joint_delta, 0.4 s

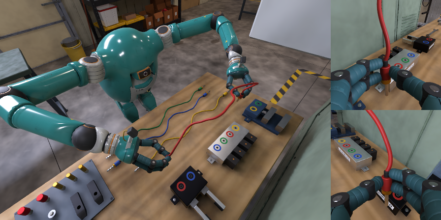R joints 109 100 -87 108 -40 15 -146, 627 -265 152, 71 60 -37, 70 -68 23, 7, tips 0 -12 144, 12 12 146, -12 13 146. L joints 106 86 -82 106 -47 8 -129, 646 150 152, 64 -72 -28, -76 -65 -6, 7, tips 0 12 145, 12 -12 146, -12 -12 147. Torso joints 389. Base. Camera 787 -375 586, -52 42 -75, 68 73 -6

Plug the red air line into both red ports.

R650475288541534280541493t500528482i500478489m500477488 L738397188571693162433493t500479489i500517492m500518492
